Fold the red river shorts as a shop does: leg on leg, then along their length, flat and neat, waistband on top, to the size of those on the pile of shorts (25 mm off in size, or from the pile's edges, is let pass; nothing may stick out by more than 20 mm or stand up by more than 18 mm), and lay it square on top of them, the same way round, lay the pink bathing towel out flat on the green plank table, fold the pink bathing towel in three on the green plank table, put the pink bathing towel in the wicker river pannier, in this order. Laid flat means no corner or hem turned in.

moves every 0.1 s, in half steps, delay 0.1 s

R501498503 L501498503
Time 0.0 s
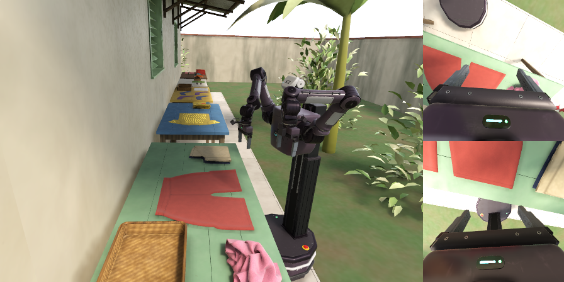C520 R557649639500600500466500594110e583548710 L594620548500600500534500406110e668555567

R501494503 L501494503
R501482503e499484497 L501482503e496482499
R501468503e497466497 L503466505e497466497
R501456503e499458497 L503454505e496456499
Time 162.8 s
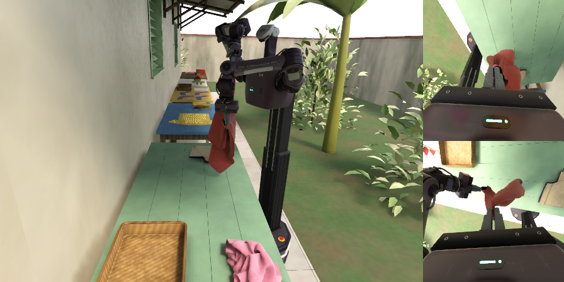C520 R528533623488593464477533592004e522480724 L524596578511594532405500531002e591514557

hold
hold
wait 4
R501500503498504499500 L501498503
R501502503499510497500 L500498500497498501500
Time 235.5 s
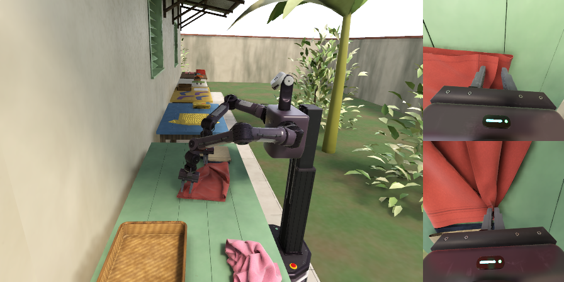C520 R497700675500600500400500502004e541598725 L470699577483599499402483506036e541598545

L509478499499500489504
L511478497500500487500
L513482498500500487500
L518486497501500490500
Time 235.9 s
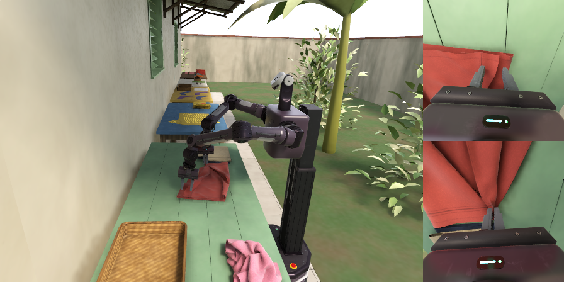C520 R497700675500600500400500502004e541598725 L471694577491600500401491506040e540596548

L522488497501500490500
L520490498501500492500
L515494499500500494500
hold
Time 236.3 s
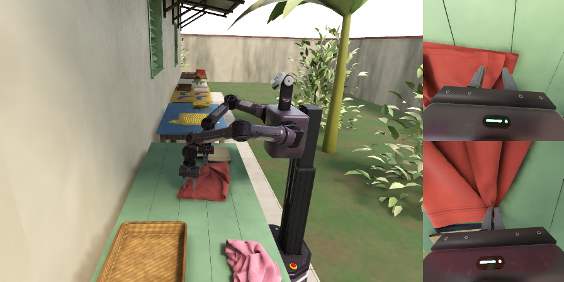C520 R497700675500600500400500502004e541598725 L475692577499600500400499506040e540595548

hold
hold
L505502497
L508504496500500500497
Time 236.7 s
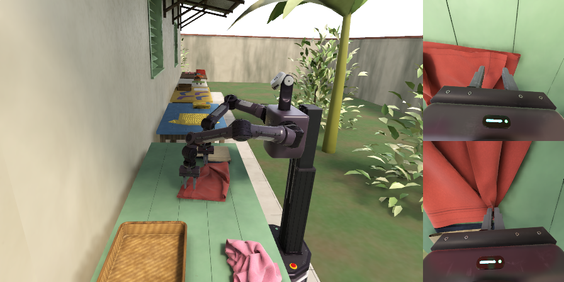C520 R497700675500600500400500502004e541598725 L475692577500600500400500506040e540595549

L508510494
L508514494500502500500
L509516492
L507518492500502500497
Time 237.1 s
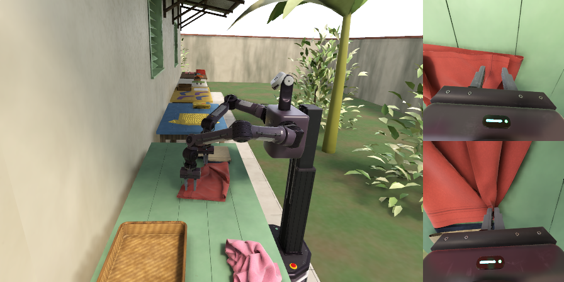C520 R497700675500600500400500502004e541598725 L477695576501600500400501507037e540596548

L506518494500504500500
L508518496
L507518498
L505520497
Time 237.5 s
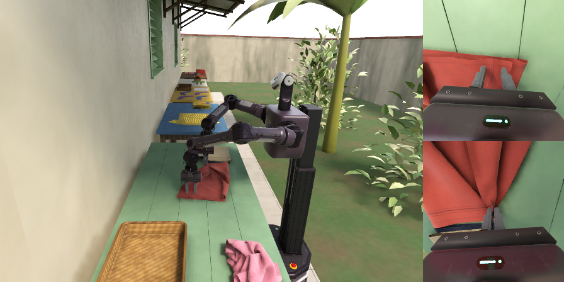C520 R497700675500600500400500502004e541598725 L478699574501600500400501509034e540598547

L503518497e496528499
L503516499
L503512499
L502508501
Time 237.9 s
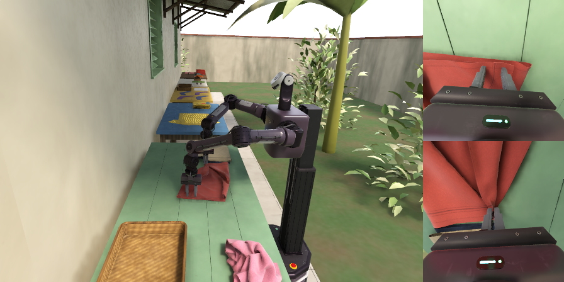C520 R497700675500600500400500502004e541598725 L478703574501600500400501509034e540602546

hold
L504504499500502500500
hold
L503504499500500500500
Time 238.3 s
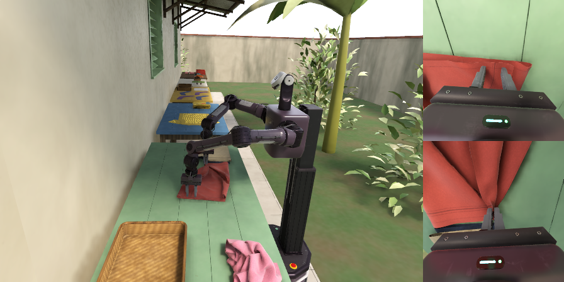C520 R497700675500600500400500502004e541598725 L478703574500600500400500510034e540602546

hold
hold
L504504499500500500493
hold
L503502499500500500493
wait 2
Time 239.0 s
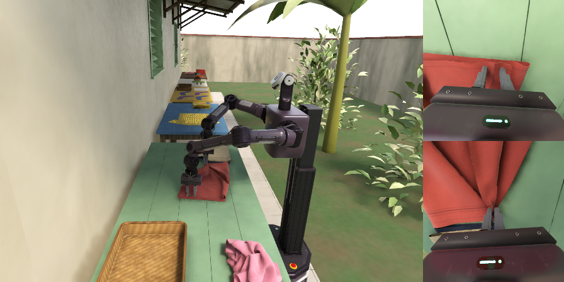C520 R497700675500600500400500502004e541598725 L478703574500600500400500509028e540602546

hold
L504504499500500500494
hold
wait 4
L504502499500500500493
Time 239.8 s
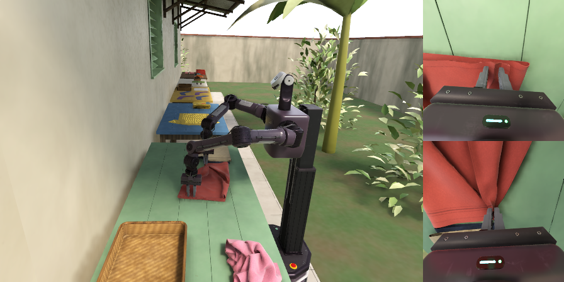C520 R497700675500600500400500502004e541598725 L478703574500600500400500509022e540602546

hold
hold
hold
L503504499500500500494
hold
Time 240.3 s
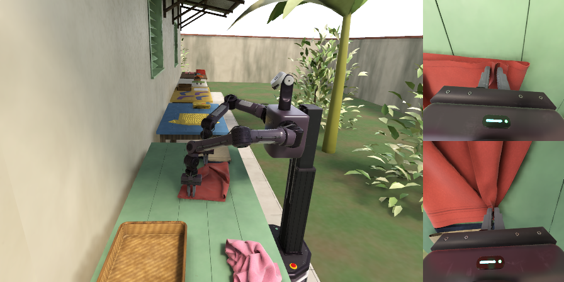C520 R497700675500600500400500502004e541598725 L478703574500600500400500509016e540602546

hold
hold
L504502499501500498497
hold
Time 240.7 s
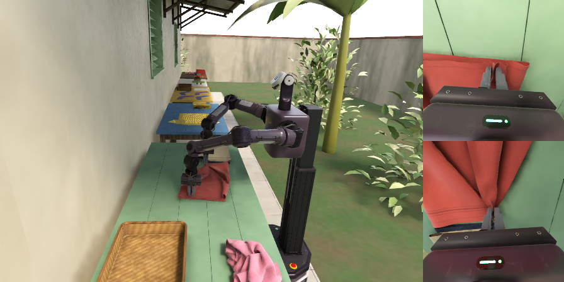C520 R497700675500600500400500502004e541598725 L478703574500600500400500509005e540602546

L503504499500500500503
hold
L504502499500500500495
hold
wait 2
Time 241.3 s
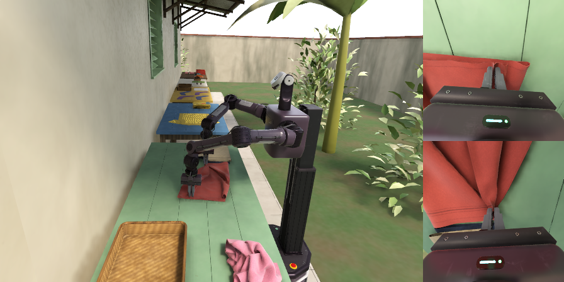C520 R497700675500600500400500502004e541598725 L478703574500600500400500509006e540602546

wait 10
L503500499
L503496499499500502500
L501490498
L499484497499500502500
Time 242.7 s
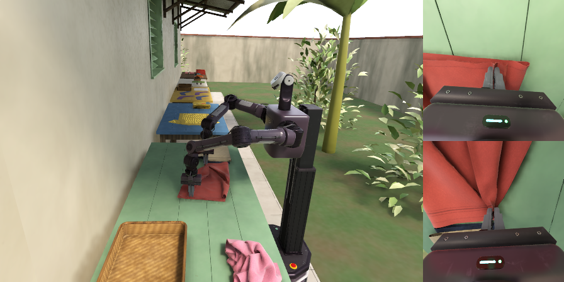C520 R497700675500600500400500502004e541598725 L478703574500600500400500509002e540602545

L496480499501500504500
L496478501501500504500
L497478501501500504500
L498482499
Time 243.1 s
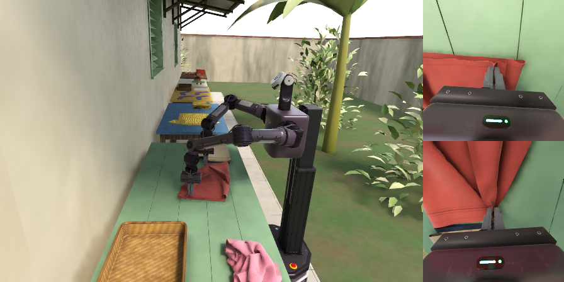C520 R497700675500600500400500502004e541598725 L477699574497600500400497509002e541600544

L498486499499500502500
L498490499499500502500
hold
hold
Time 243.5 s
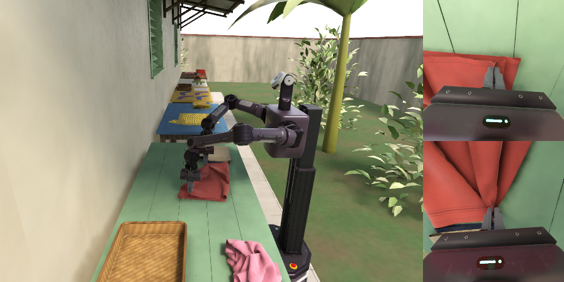C520 R497700675500600500400500502004e541598725 L476696574496600500401496509002e541598543

hold
R503496499 L502494501499500502500
R503492499 L500488500499500504500
R503486499500502500500 L496480499500502506500
R503480499500504500500 L492476499500504506500
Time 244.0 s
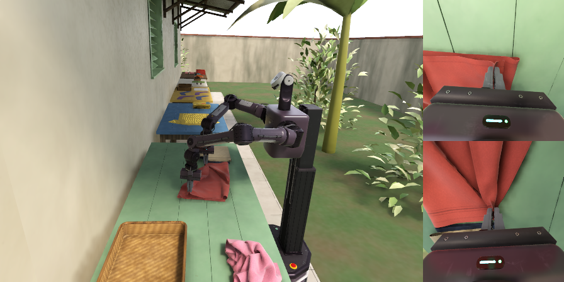C520 R497699674500600500400500502004e541598725 L475695574494600499401494509002e542598543

R503478499 L489474503500504506500
R503478499500502500500 L487476502499502508500
R503480499500504500500 L485480501499504510500
R503484499500504500500 L483482501499506510500
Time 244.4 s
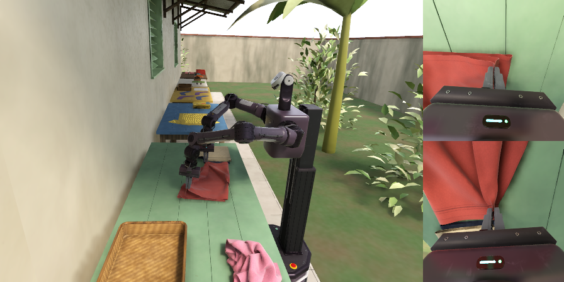C520 R497695674500600500400500504004e542596726 L472690574489599499401489512002e543595542

R504486499500504500500 L480482502499506510500
R504486499 L479484501499506510500
R503488499500504500500 L480488502499506510500
R503490499 L480492502499504510500
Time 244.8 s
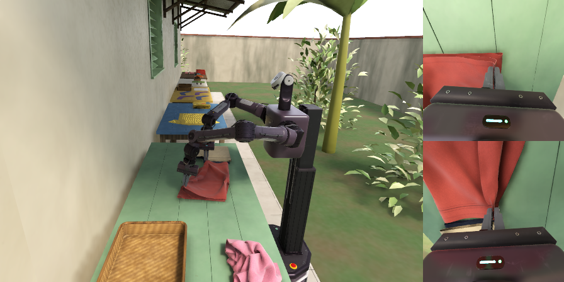C520 R497692674500600500400500507004e542595727 L468686575481598499403482517002e543594542

L485494501500504506500
R502496501 L491496501499502504500
L497498501
R502498501500502500500
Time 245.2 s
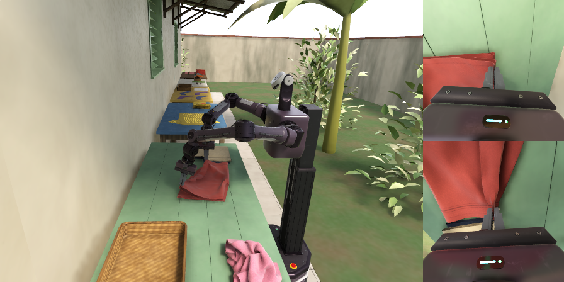C520 R497690674500600500400500509004e543594727 L464685575476597499405477519002e543593542

hold
R504498499
hold
hold
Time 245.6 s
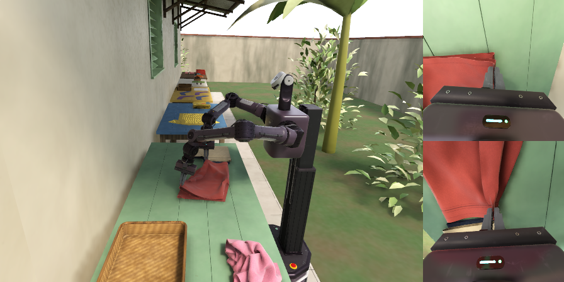C520 R497690674500600500400500509004e543595727 L464685575476597498405477519002e543593542

hold
R502498501 L501498498500502500500
R501498503 L501498496
R503496503 L501498492
R503496503502502501500 L501496490499502502500
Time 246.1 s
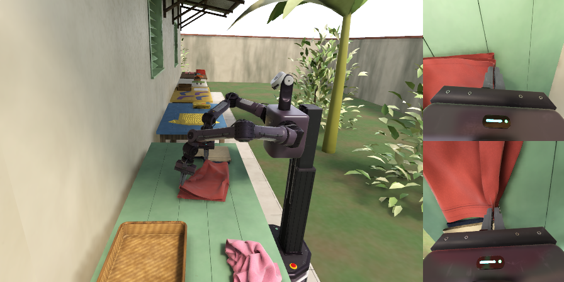C520 R497690674500600500400500509004e543594727 L463685575477597499405477520002e543593542

R503496505e498492493 L499496489
R503496505500502500500 L500496487499502502500e502498501
R503494505 L500496487e499498504
R504494506500502500500 L499494489499502502500e499500502
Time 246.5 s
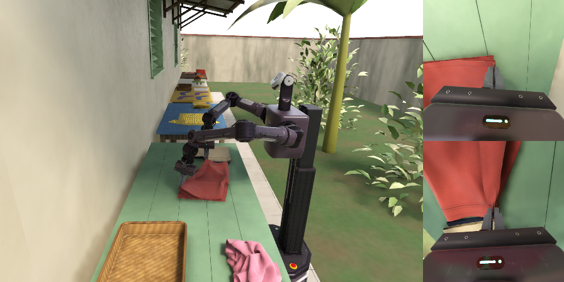C520 R497690675500600500401500510004e543593727 L463685573476597499405476522002e544593541

R504496506500504500500 L499496489e500502500
R503496503 L499496489499502502500
L501498492
R503498503 L502498494
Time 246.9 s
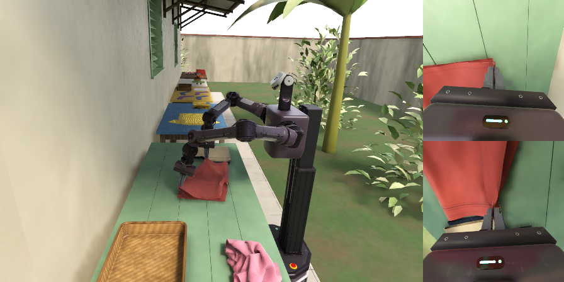C520 R498689676500600500401500512004e544593728 L462684570475597499406476523002e544592540

L501498496
hold
R502498501
hold
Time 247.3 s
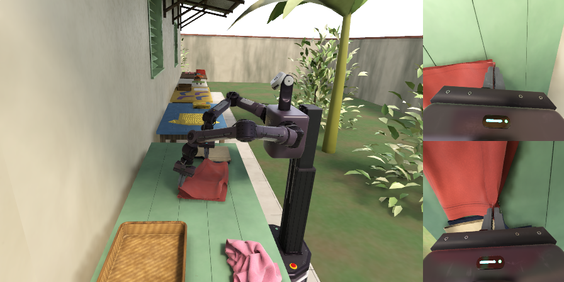C520 R498689676500600500401500512004e544593728 L462684570475597499406476523002e544592540

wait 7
R502500501 L503502499
R500504500 L500506500
R500510500 L498510499499498502500
R498512499 L498514499
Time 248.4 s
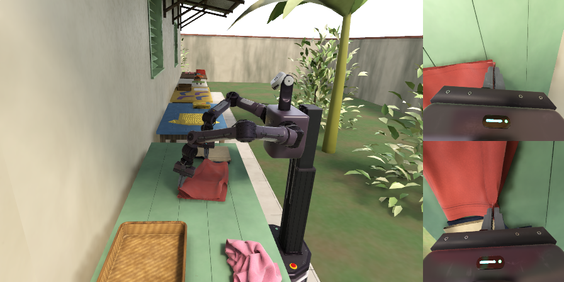C520 R497690676500600500401500512004e544593728 L462686570475597499406475523002e544593540

R498512499500498500500 L498518499501498503500
R498514499 L497520501501498503500
R497514501 L497520501501496503500
R497514501 L497520501
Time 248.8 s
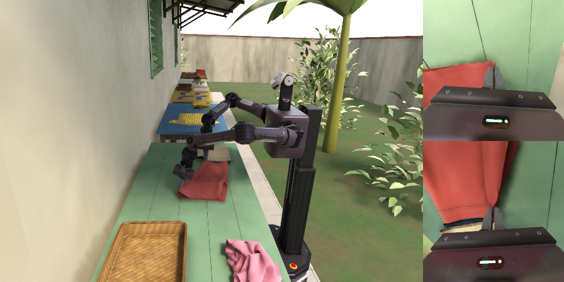C520 R497693676500600500401500511004e543595727 L461690570473596499406474521002e543596541

R498514499500498500500 L500522500499498502500
R498514499 L502520501501498504500
R500514500 L501520503501496504500
R501514498502498501500 L501520503
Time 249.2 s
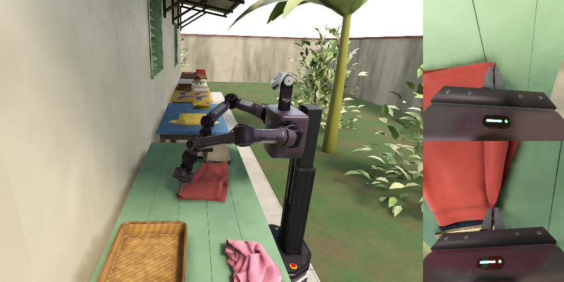C520 R495697676500600500401500511004e542597726 L460695570471596499406472519002e543599541

R500512500 L501518503501498503500
R500510500 L502516501
R500508500 L502514501501498503500
R502506501 L501508503
